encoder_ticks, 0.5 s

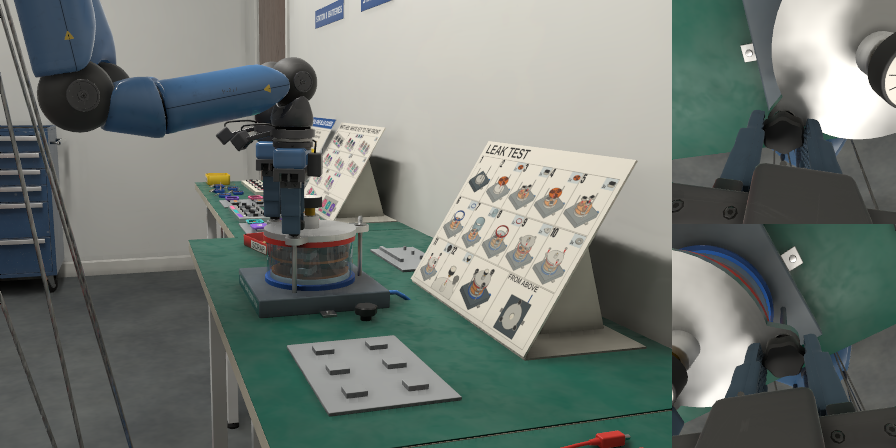R joints -10 2 99 0 -101 33, 441 -150 144, 0 0 -100, -40 -92 0, 35. L joints -29 11 88 0 -99 6, 450 9 145, 0 0 -100, -40 -92 0, 34. Torso joints 842. Base. Camera 145 -1206 342, 32 93 -18, 94 -33 1
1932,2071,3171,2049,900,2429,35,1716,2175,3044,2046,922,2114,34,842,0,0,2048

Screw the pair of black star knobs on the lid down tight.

1938,2072,3169,2051,903,3181,23,1713,2178,3040,2045,926,1363,23,842,0,0,2048
